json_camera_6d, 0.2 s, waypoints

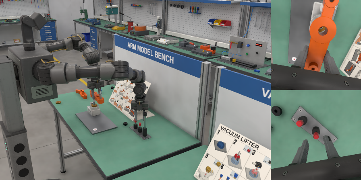R 30 186 1751, 1 93 36, 100 3 -10, 38. L -277 48 1920, 1 93 36, 86 -19 47, 38. Base. Camera 907, 0 -93 -36
{"right": {"position": [0.030, 0.186, 1.751], "rotation": [0.100, -0.354, 0.930, 0.995, 0.029, -0.096], "gripper": 0.038}, "left": {"position": [-0.277, 0.048, 1.920], "rotation": [-0.506, -0.302, 0.808, 0.862, -0.187, 0.471], "gripper": 0.038}, "base": [0.000, 0.000, 0.000]}

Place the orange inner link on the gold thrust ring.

{"right": {"position": [0.030, 0.186, 1.752], "rotation": [0.100, -0.354, 0.930, 0.995, 0.029, -0.096], "gripper": 0.038}, "left": {"position": [-0.276, 0.052, 1.922], "rotation": [-0.505, -0.301, 0.809, 0.863, -0.186, 0.470], "gripper": 0.000}, "base": [0.000, 0.000, 0.000]}
